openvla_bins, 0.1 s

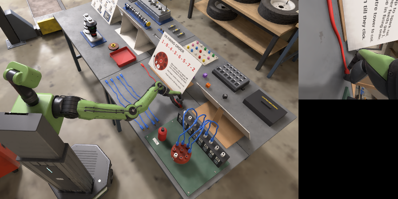R 219 40 1550, 44 89 14, 82 -46 33, 2, tips 15 35 124, 16 60 125, 6 44 72, -10 40 64. Base. Camera 2113, 0 -58 -81

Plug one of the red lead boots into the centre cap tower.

128 128 128 128 128 128 0 127 129 128 127 127 128 128 128 127 128 128 127 128 128 128
